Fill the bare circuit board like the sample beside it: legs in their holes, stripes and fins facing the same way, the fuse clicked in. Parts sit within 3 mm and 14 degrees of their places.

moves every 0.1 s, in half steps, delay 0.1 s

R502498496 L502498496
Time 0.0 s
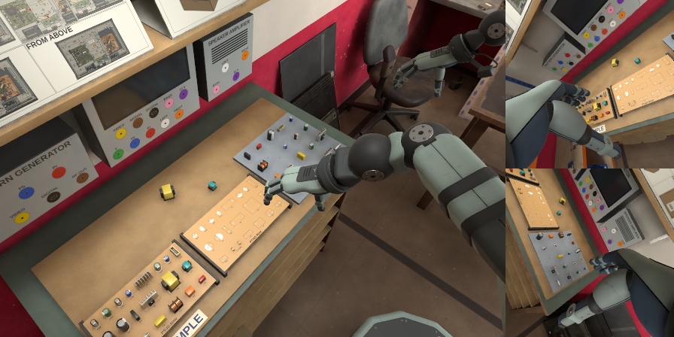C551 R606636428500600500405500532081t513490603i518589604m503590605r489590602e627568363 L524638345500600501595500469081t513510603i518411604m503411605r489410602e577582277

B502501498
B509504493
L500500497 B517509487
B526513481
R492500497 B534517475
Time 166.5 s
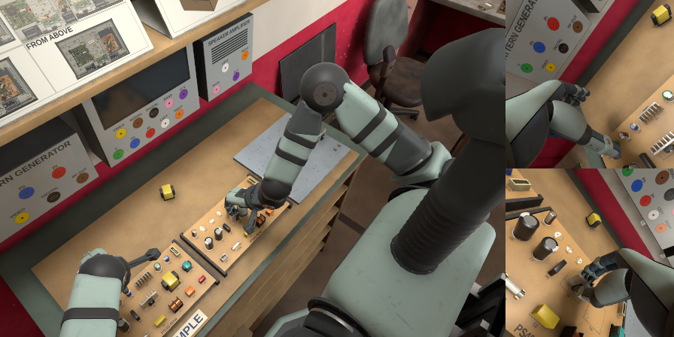C551 R494709381498600501421498562011t514528604i520551605m505551605r492536547e536599379 L427685326500600501576500434081t513510603i518411604m503411605r489410602e459607249

R503502499
R501504498
R500502500500496500500
R502500501500492500500
hold
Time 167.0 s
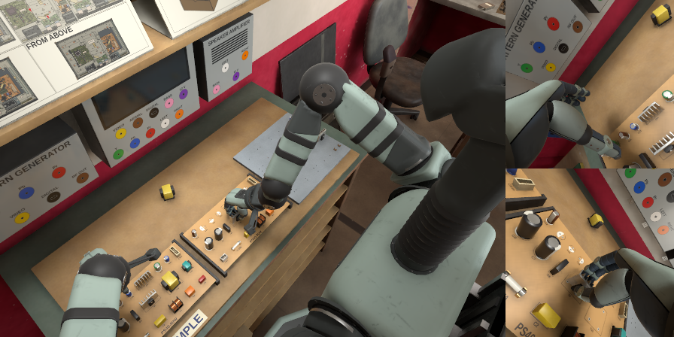C551 R494710380498600501420498560011t514528604i520551605m505551605r492536547e536599380 L427685326500600501576500434081t513510603i518411604m503411605r489410602e459607249

R503498499499504502500
R503500499500508500500t500515495
R504500497500510500500
R504498500
R504498502500498500500
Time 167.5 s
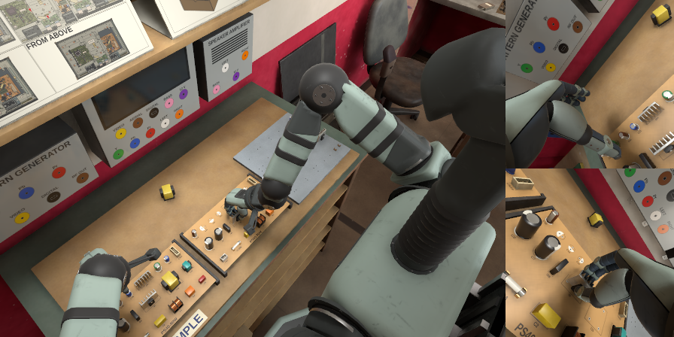C551 R494710380498600501422498562011t513528604i520551605m505551605r492536547e536599379 L427685326500600501576500434081t513510603i518411604m503411605r489410602e459607249

R504500502502492501500
R502500496500490500500
R502498496500494500500
R504498497499502502500t501512496i499493498m500495498
R505500498499508502500t501511497m500496498
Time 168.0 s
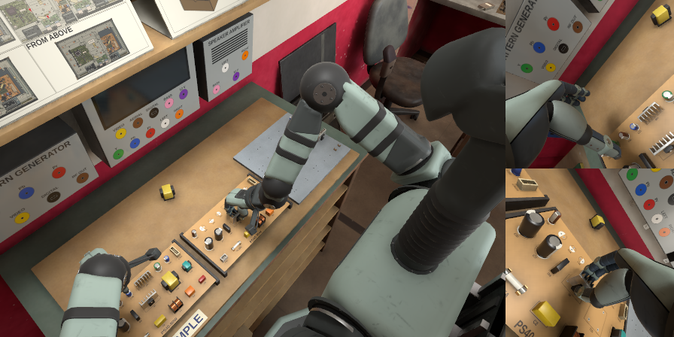C551 R494710380498600502419497559011t513528604i520551605m505551605r492536547e536599380 L427685326500600501576500434081t513510603i518411604m503411605r489410602e459607249

R505500503500508500500t501510497i499494498
R505500504
R503498504500498500500
R502498505500494500500
R500498504500490500500
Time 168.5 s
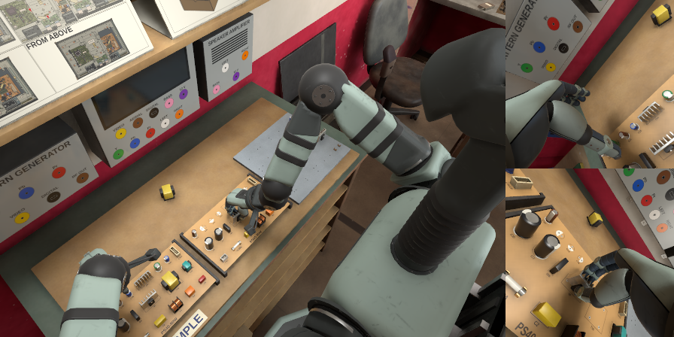C551 R494710381498600501421498561011t513527604i520551605m505551605r492536547e536599380 L427685326500600501576500435081t513510603i518411604m503411605r489410602e459607249

R499500502500494500500
R498500499500502500500
R499500497500508500500
R500498496500510500500
R502498496
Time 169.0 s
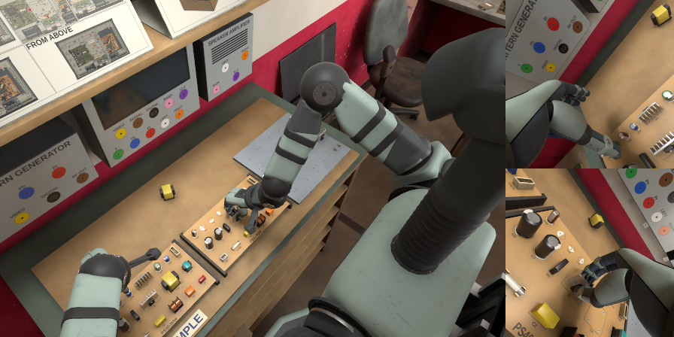C551 R494711381498600501421498561011t513527604i520551605m505551605r492536547e536600379 L427685326500600501576500434081t513510603i518411604m503411605r489410602e459607249

R504498500502498501500
R506500501502494501500
R504502500
R504504500
R503504499
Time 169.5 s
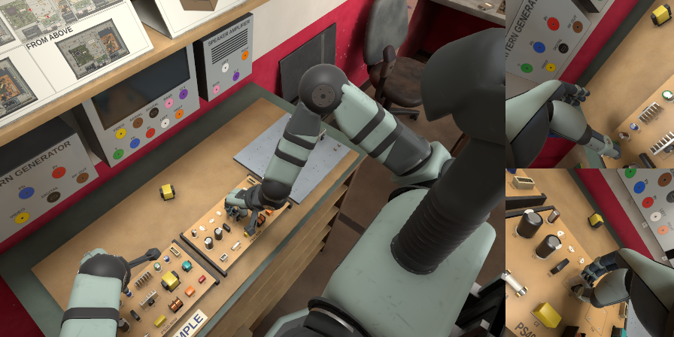C551 R494711380498600502420497560011t513527604i520551605m505551605r492536547e535600379 L427685326500600501576500435081t513510603i518411604m503411605r489410602e459607249

R503504499
hold
Ri499493498
Rt500512496m500495498
Rt501514495i499492497m500494497
Rt500507498i499496499m500497499
R504500502t500499500i500501500m499500500
Rm500501500
Rt500499500i500501500m500501500
R504498500i500501500m500501500
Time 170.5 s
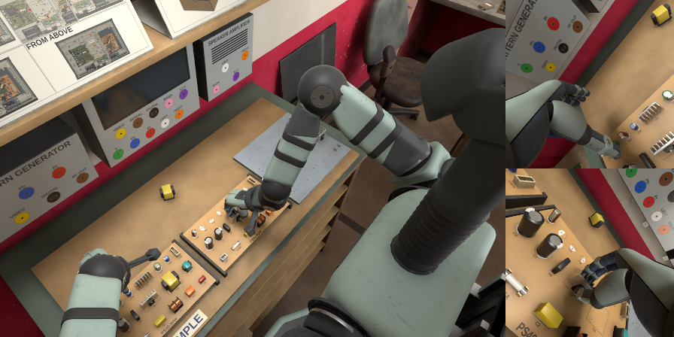C551 R494712380498600502420497560014t513526604i520552605m505552605r492536547e535600379 L427685326500600501576500435081t513510603i518411604m503411605r489410602e459607249

Rt500499500i500501500m500502500
Rt500495500i500505500m500505500
Rt500493500i500507500m500507500r500499504
Rr500498505
R500494500r500498506
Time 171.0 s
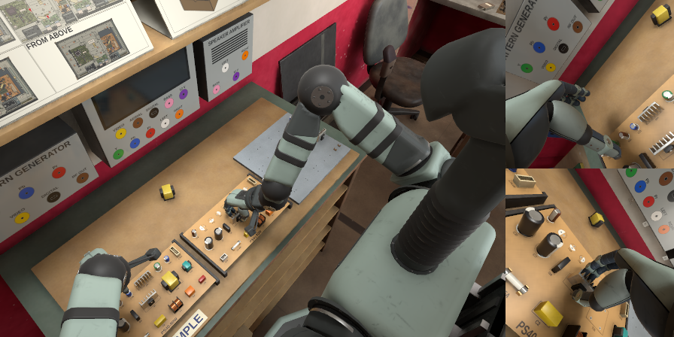C551 R494711380498600502420497560025t513520604i520558606m505558605r492535549e535600379 L427685326500600501576500434081t513510603i518411604m503411605r489410602e459607249

R500486500r500499505
R503474499m500501500
R508468506
R514466518497504501500
R526474543498510499500
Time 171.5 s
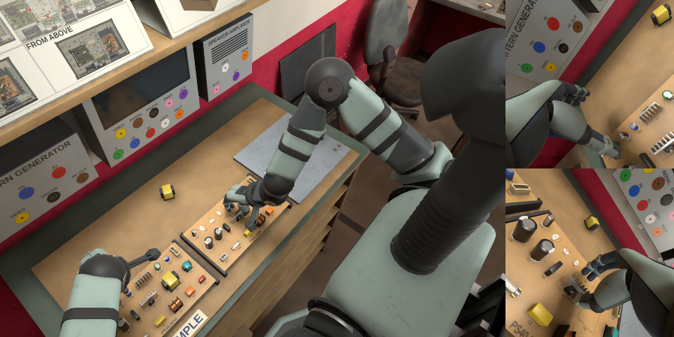C551 R495706381498600502421497561029t513519604i520560606m505561605r492534555e538596379 L427685326500600501576500435081t513510603i518411604m503411605r489410602e459607249

R541486575500518500500
R554496595500522500500
R561498605498526499500
R561498607498526499500
R563500608498526499500
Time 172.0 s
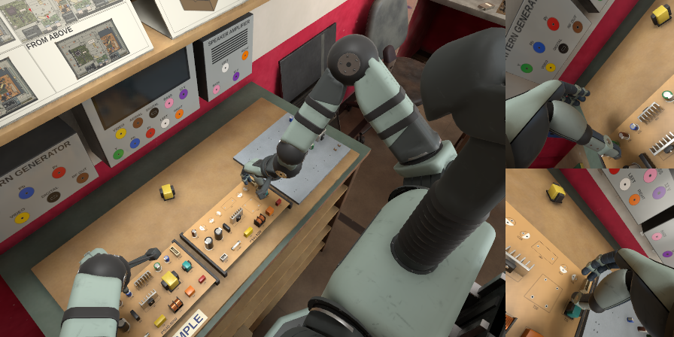C551 R507703404499600501434499575030t513518604i520560606m505561605r492534555e549592391 L427685326500600501576500434081t513510603i518411604m503411605r489410602e459607249

R561500607500526500500e563506557
R561498607500526500500e563508553
R561500607501526498500e559510544
R561502609499526497500e553514537
R557508603498524499500
